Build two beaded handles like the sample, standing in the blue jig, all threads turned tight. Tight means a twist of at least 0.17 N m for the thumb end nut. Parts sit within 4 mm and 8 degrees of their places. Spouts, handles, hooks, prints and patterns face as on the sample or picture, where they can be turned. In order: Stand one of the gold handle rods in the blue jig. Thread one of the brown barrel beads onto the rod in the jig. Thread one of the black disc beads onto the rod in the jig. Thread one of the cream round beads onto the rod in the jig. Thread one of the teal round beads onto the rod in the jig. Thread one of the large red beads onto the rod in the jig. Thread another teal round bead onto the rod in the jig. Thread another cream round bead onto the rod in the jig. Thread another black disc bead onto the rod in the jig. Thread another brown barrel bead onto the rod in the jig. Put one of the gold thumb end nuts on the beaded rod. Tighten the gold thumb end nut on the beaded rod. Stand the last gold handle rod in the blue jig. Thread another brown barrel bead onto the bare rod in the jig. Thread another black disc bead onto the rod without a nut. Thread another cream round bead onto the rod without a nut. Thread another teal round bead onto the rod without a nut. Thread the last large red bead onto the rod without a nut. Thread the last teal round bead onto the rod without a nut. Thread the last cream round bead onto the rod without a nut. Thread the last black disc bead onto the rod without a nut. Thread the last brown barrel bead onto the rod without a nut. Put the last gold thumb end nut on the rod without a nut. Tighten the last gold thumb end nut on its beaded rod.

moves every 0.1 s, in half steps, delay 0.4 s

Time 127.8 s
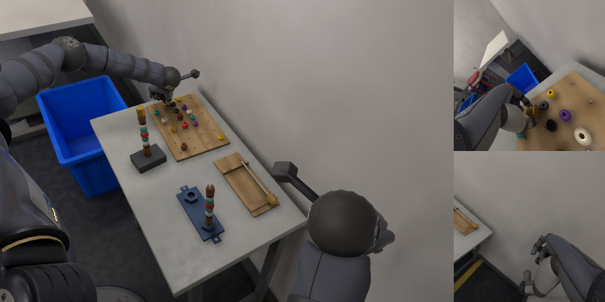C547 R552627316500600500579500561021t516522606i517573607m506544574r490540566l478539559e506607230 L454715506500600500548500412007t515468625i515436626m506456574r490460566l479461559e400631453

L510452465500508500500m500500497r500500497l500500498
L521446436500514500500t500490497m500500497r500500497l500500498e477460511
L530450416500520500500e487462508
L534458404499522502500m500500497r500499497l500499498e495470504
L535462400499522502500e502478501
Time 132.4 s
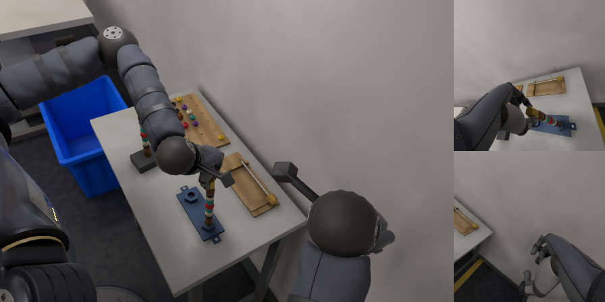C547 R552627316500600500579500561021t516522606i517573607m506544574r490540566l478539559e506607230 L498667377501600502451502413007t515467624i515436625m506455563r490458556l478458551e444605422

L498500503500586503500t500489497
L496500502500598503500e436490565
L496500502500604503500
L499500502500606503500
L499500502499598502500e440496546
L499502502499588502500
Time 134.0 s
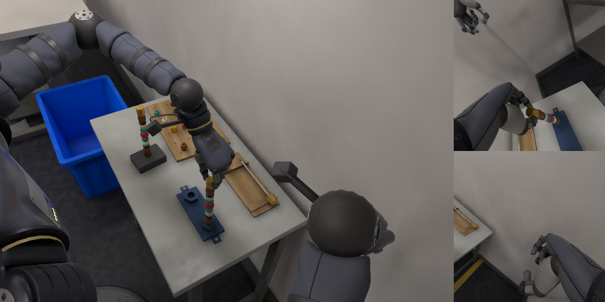C547 R552627316500600500579500561021t516522606i517573607m506544574r490540566l478539559e506607230 L498667378501600503446498584007t515468624i515437625m506455562r490457556l478458551e423611443

L501502498503606502500
L501500498503608502500
L500500500503600502500e562492416
L502502501503588502500
L502500501503562502500
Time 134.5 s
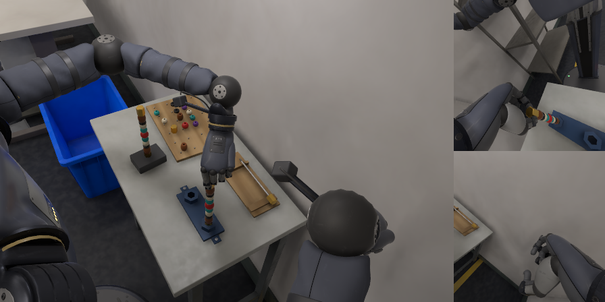C547 R552627316500600500579500561021t516522606i517573607m506544574r490540566l478539559e506607230 L498667378501600502532498595007t515468624i515437625m506455562r490457556l478458551e440618428

L500500500503528500500
hold
hold
hold
hold
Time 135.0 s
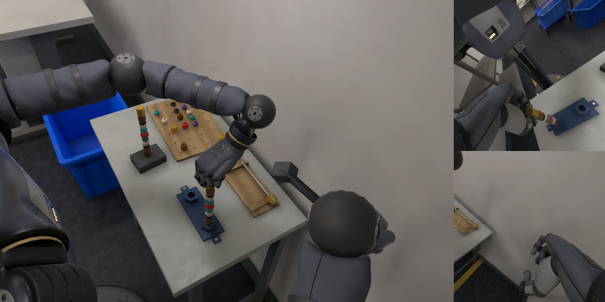C547 R552627316500600500579500561021t516522606i517573607m506544574r490540566l478539559e506607230 L499667377500600502588499548007t515468624i515437625m506455562r490457556l478458551e450617413

Lt500491498i501509498
L500500500500494500500t500497499i500503499
L499500502500468500500t500501500i500499500e488500523
L498502503500438497500t500502500i500498500
L499502504500414497500t500503500i500497500e453504572
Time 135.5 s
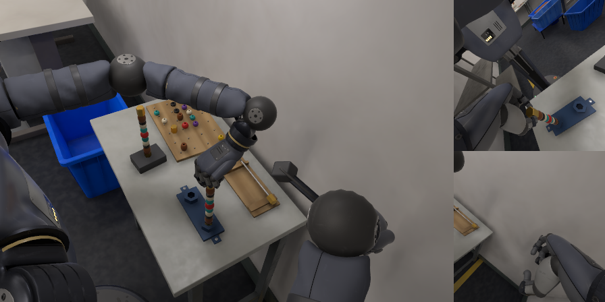C547 R552627316500600500579500561021t516522606i517573607m506544574r490540566l478539559e506607230 L499667377501600502588498547007t515468624i515437625m506455562r490457556l478458551e450617413

L498500503498398496500t500504500i500496500
L497498500498390496500t501506500i500494500m500501505r500502503l500502504
L497498500498388496500i500497500m500501506r500501503l500501503e422492582
L497498500498390496500m500499507r500502506l501502506
L498498499496396495500t500501500m500500506l500500503e432460554
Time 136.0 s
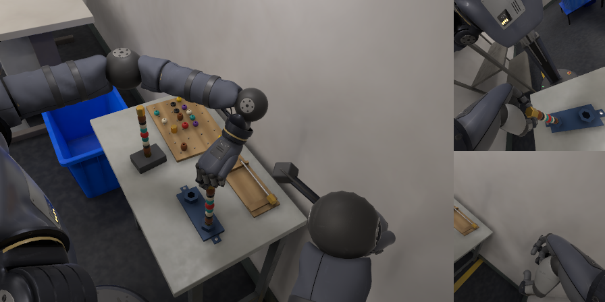C547 R552627316500600500579500561021t516522606i517573607m506544574r490540566l478539559e506608230 L499667378501600503555497584012t514471625i515434625m506455562r490457556l478458551e441618427

L498500496496408495500m500500505l500500503e448442534
L498498499498420496500r500500502l500500502
L498500499498428499500m500500502r500500502e479428502
L500498497498432499500r500500502
L500498497498434499500r500500502l501500501e498452489
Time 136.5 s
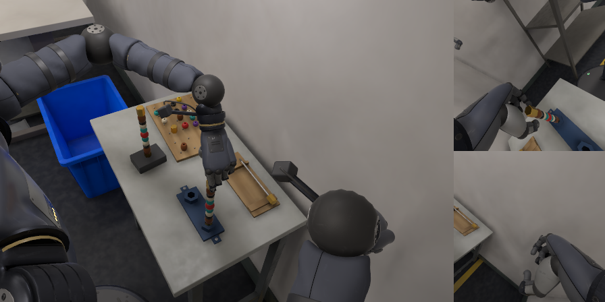C547 R552627316500600500579500561021t516522606i517573607m506544574r490540566l478539559e506607230 L498667378501600503460497591019t515476625i515429625m506456571r490459562l478460556e424610443

L498500496498434499500e500498500
L498502499498428499500e509540504
L502500501500414497500l500501501e524556497
L503498500501400496500
L504498498501392496500
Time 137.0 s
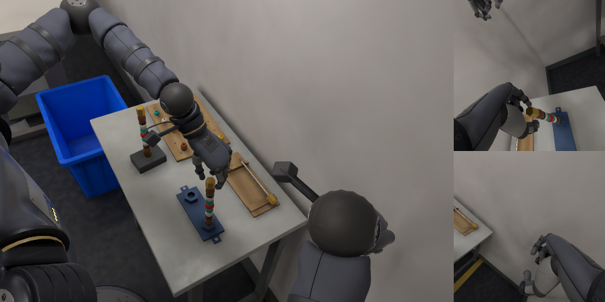C547 R552627316500600500579500561021t516522606i517573607m506544574r490540566l478539559e506607230 L498667377501600503416499553019t515477625i515429625m506457574r490459565l478460558e421597442

L502498497500390497500
L502500497500390497500e574500427
L501500498500388497500e572492416
L502500501501388498500
L500500500500392500500
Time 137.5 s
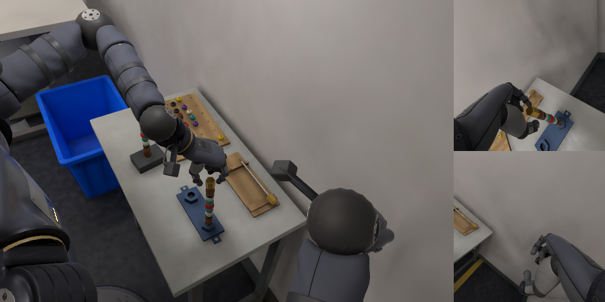C547 R552627316500600500579500561021t516522606i517573607m506544574r490540566l478539559e506607230 L498667377501600502406502465019t515477625i515429625m506457574r490459566l478461560e434605434

L498502499500406500500e541524439
L500502500500426500500
L500500500500460500500
hold
hold
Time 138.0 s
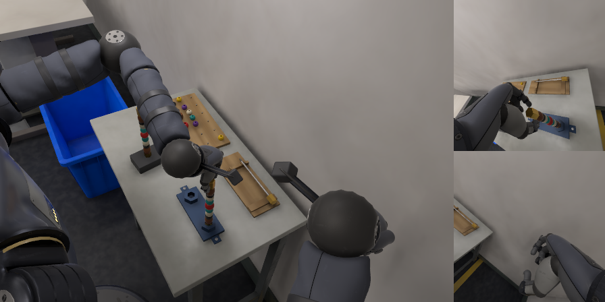C547 R552627316500600500579500561021t516522606i517573607m506544574r490540566l478539559e506607230 L498667377501600502479502402019t515477625i515429625m506457574r490459566l478461560e449608415

L499500502500500500500
L499500502t500494500i500505500
L496500502
L496500502500502500500t500495500i500505500
L496500502t500495500i500505500
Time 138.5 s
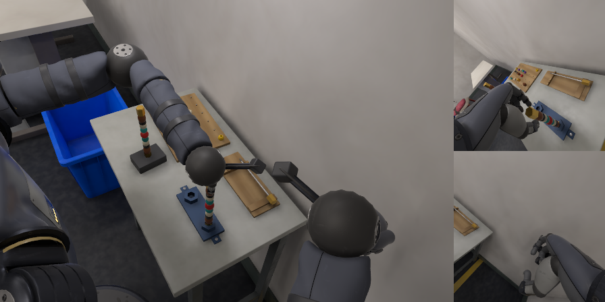C547 R552627316500600500579500561021t516522606i517573607m506544574r490540566l478539559e506607230 L498667377501600503504502400019t515477625i515429625m506457574r490459566l478461560e450610412

L499500502500512500500t500496500i500505500
L500500500500538500500t499495500i500506500e488482521
L500500500500566503500t500497499i501504499
L499500502500590503500t500492497i501508497m500500498r500500498l501500498
L499500502500604503500t501488496i502512496m500500497r500500497e450474567
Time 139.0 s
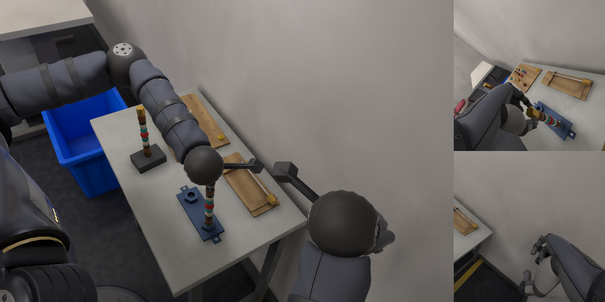C547 R552627316500600500579500561021t516522606i517573607m506544574r490540566l478539559e506607230 L498667377501600503504503400009t515470625i515435626m506456574r490459566l478461560e450610413

L499500502500608503500m500500497l501500497
L500498500500610503500t500488497m500500497r500500497e431488576
L500500500500610503500m500500497r500500497l501500497
L500500500500608503500m500500497r500500497e431502562
L500500500499598502500e438494549
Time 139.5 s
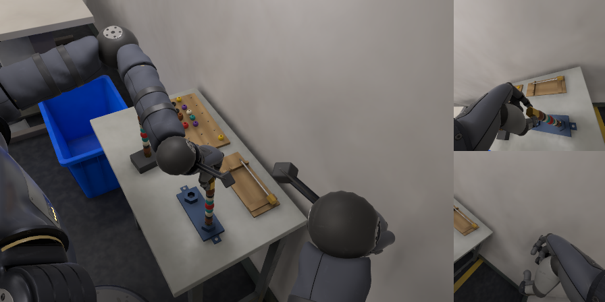C547 R552627316500600500579500561021t516522606i517573607m506544574r490540566l478539559e505607230 L498667377501600502443502418007t516469624i515437625m506456572r490459564l479461558e443604424

L500500500499588502500m500500497r500499497l500500498e452486532
L500500500499580502500
L502500501499574502500
L502500501499570502500m500500497r499499498l500499499
L502500501502570501500
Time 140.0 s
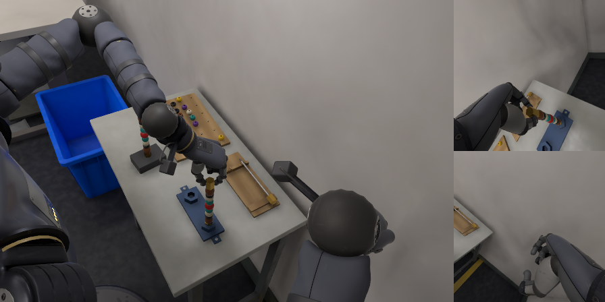C547 R552627316500600500579500561021t516522606i517573607m506544574r490540566l478539559e506607230 L498667377501600503401500511007t516468625i515437625m506456568r490460560l480461554e423601442

L500500500502572501500e510566503
L500500500500574503500m500499499r500499499l500499499e518594498
L500500500500580503500e530588482
L500500500502592501500
L498500499502604501500
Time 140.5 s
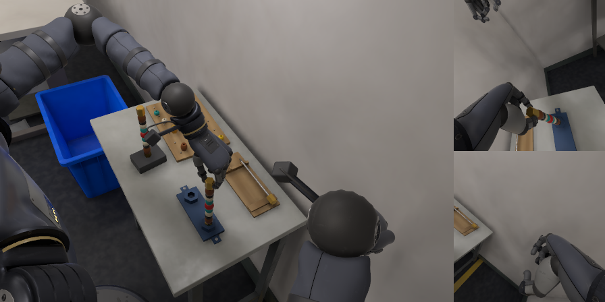C547 R552627316500600500579500561021t516522606i517573607m506544574r490540566l478539559e506607230 L498667377501600503429499571007t516468625i515437625m507456564r490458557l479460552e422610444

L500500497502610504500
L498500499502610504500e576484424
L498500499503610502500
L499500502503606502500e564462418
L499500502503594502500
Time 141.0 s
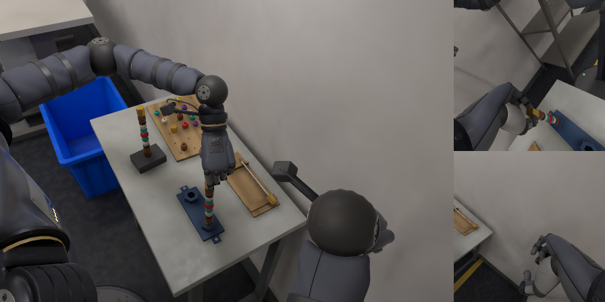C547 R552627316500600500579500561021t516522606i517573607m506544574r490540566l478539559e506607230 L498667377501600502505498600007t516468625i515437625m507455563r490457556l478459551e435624433

L500500503502570501500e534480446
L500500500502538501500
hold
hold
hold
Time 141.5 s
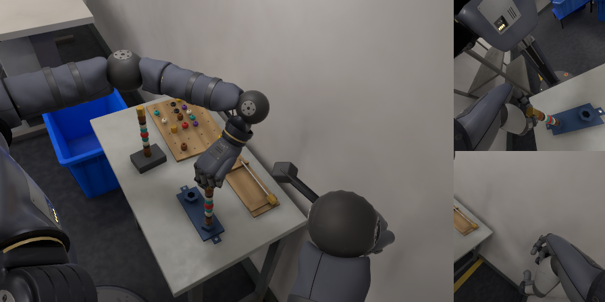C547 R552627316500600500579500561021t516522606i517573607m506544574r490540566l478539559e506607230 L498667377501600502583498555007t516468625i515437625m507455563r490457556l478459551e449617414

hold
Lt499493498i501507498
L500500500500494500500t500499500i500501500
L499500502500470497500t500501500i500499500
L499500502500442497500t500502500i500497500
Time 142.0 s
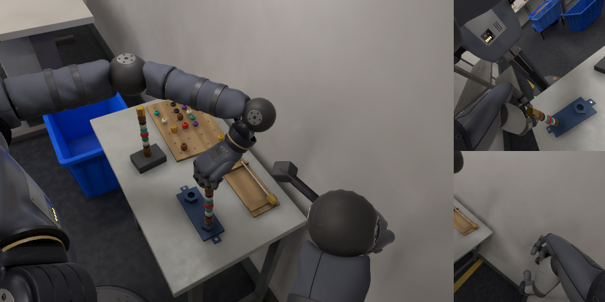C547 R552627316500600500579500561021t516522606i517573607m506544574r490540566l478539559e506607230 L498667377501600503589498547007t516468625i515437625m507455563r490457556l478459551e450617413

L499500502500418497500t501503500i500496500e458504566
L499500502498404496500t501506500i500494500m500500502r500501501l500500501
L499498502498400496500t500505500i500496500m500501505r500503503
L500498500497398498500m500502507r500502506l501502505e432494574
L500500500497396498500m500501507l500501503
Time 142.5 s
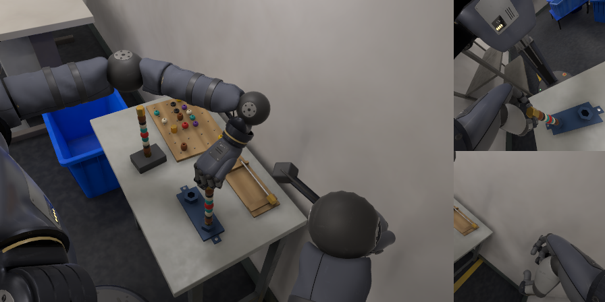C547 R552627316500600500579500561021t516522606i517573607m506544574r490540566l478539559e506607230 L498667377501600503564497576012t515471625i515434626m507455563r490457556l478459551e445618422

L500500500498398496500m500500506r500500503
L500498500498406496500m500500502r500500502l500500502e443456543
L500498500498414496500m500500502r500500502e458430524
L500498500498422496500r500500502
L498500499500430497500r500500502l501500502
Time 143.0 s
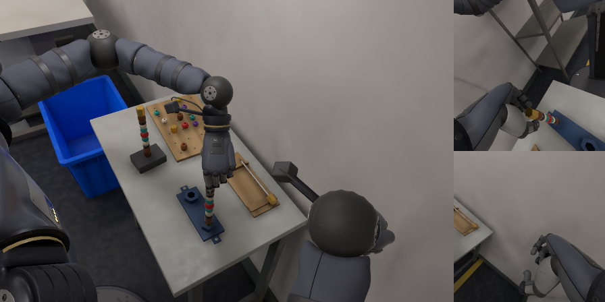C547 R552627316500600500579500561021t516522606i517573607m506544574r490540566l478539559e506607230 L498668377500600503476497597018t516476625i515430626m507457572r490460562l478460555e428616440

L498500499498434499500r500500502
L498500499498434499500l500500502e501468491
L500500500498430499500l500500501e507518500
L503498500500426497500e518558503
L502500501500416497500e531554490
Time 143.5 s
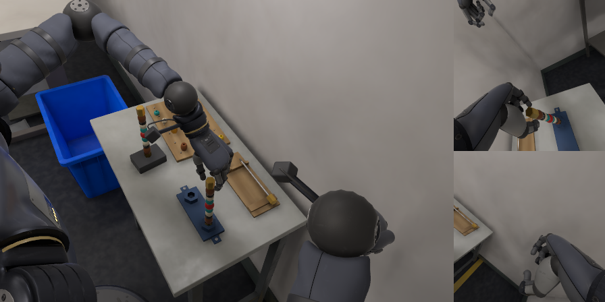C547 R552627316500600500579500561021t516522606i517573607m506544574r490540566l478539559e506607230 L498667377501600503419499558018t516476625i515430626m507457574r490460565l479461558e421598442

L502500501500404497500
L501500498500398497500
L501498498500398497500e567500440
L500500500500396497500e567490430
L499500502500396497500e565492423
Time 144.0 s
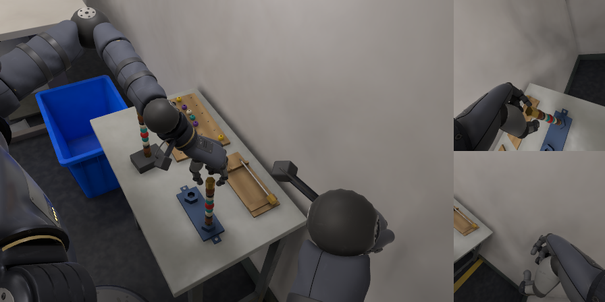C547 R552627316500600500579500561021t516522606i517573607m506544574r490540566l478539559e506607230 L498668377501600502400501497018t516476625i515430626m507457574r490460566l479461559e425605441

L499500502500396500500e558498426
L500500500500398500500e551508428
L498500499500406500500
L498500499500418500500e530518450
L500500500500444500500
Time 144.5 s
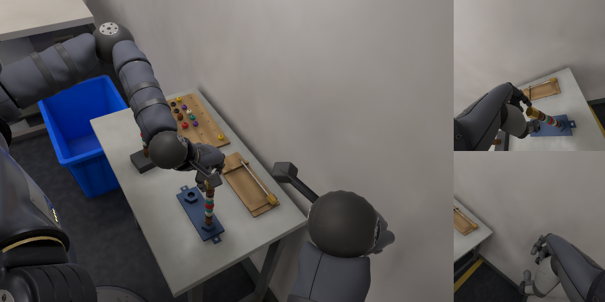C547 R552627316500600500579500561021t516522606i517573607m506544574r490540566l478539559e506607230 L498667377502600502452502412018t516476625i515430626m507457574r490460566l479461559e444605422

L499500502500474500500
L497500500
hold
Lt500498500i500502500
L500500500500502500500t500493500i500506500
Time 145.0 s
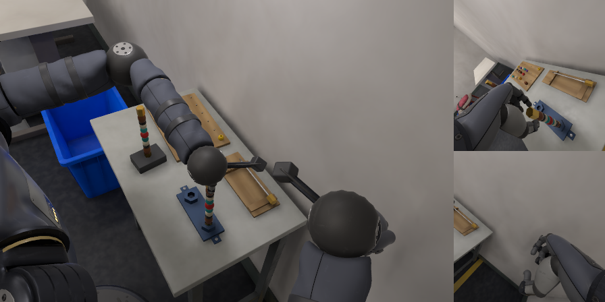C547 R552627316500600500579500561021t516522606i517573607m506544574r490540566l478539559e506607230 L498667377501600502512502401018t516476625i515430626m507457574r490460566l479461559e451609411

L499500502
L498500503500502500500t499494500i500506500
L499500502500502500500t499494500i500506500
L499500502500520500500t500499499i500503499e494486508
L500500500500546500500t501495498i501506498
